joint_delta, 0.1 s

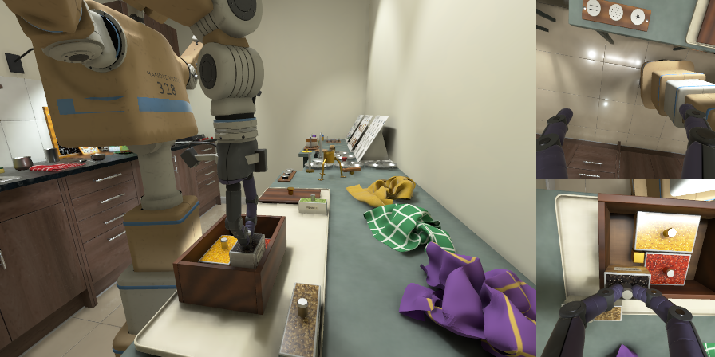R joints 104 62 -121 108 -68 2 55, 339 -406 119, 1 4 -100, 20 98 4, 7, tips 0 -10 146, 0 14 146. L joints -3 127 7 136 -64 27 -124, 242 418 278, 0 0 -100, 0 -100 0, 126, tips 0 75 146, 0 -74 147. Torso joints 605. Base. Camera 397 -759 295, -5 97 -24, 100 4 -5

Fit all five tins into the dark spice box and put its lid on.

R479498497489520488491493t500509496i500485494 B500500500
